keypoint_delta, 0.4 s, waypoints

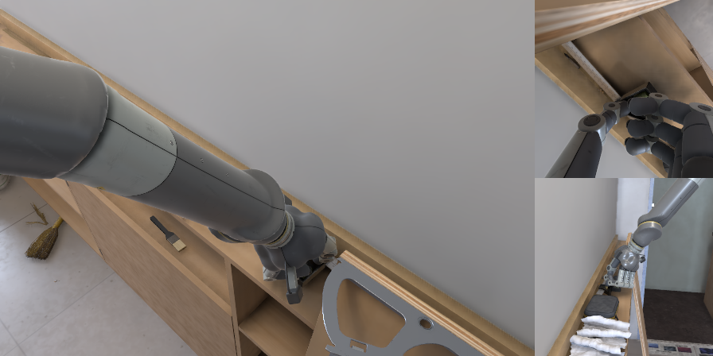R 87 647 436, 43 85 31, -90 42 9, 0, tips 0 -1 178, 30 14 132, 0 15 132, -30 14 132. Camera 683, 0 71 70, 100 0 0

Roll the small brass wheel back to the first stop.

R499488517499508480499508478t500505497i500500500m500500500r500500501
